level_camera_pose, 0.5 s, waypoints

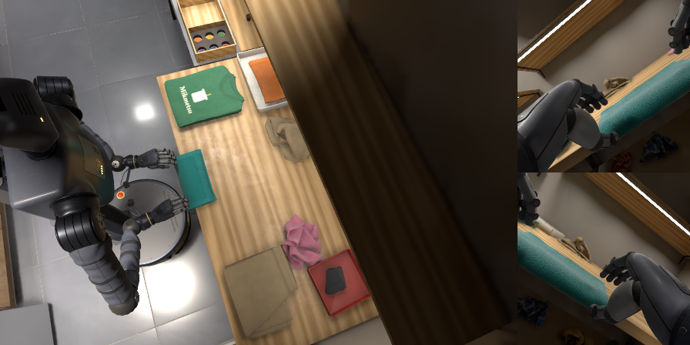R -245 1340 299, 65 66 37, 58 -75 32, 51, tips 15 14 125, 21 80 126, 4 80 126, -13 80 122, -28 82 110. L -309 1339 476, 74 66 12, -65 75 -11, 50, tips 15 -14 124, 21 -79 125, 4 -80 125, -13 -80 122, -28 -82 109. Base. Camera 2136, 7 95 32, 100 -7 0
R439835325565566537558425532051t500500500i500500500m500500500r500500500l500500500 L423835369574566512435575489050t500500500i500500500m500500500r500500500l500500500 B500500500

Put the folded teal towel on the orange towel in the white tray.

R439842325578546543540411523051r501501500l501499500 L424842369588546515455589492051t500501500i500501500r500499500l500501500
